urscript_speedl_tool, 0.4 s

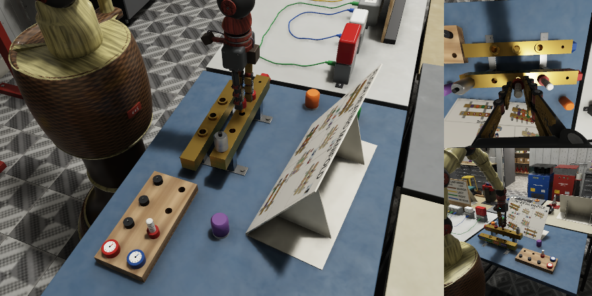R -2 695 823, 0 100 1, 39 -1 92, 26. Base. Camera 859, -6 73 68, 100 8 0

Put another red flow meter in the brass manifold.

speedl(in_tool([-0.003, -0.002, 0.013, 0.00, 0.00, 0.00]), a=5)
rq_move(255)
set_base([0.000, 0.000, 0.000])
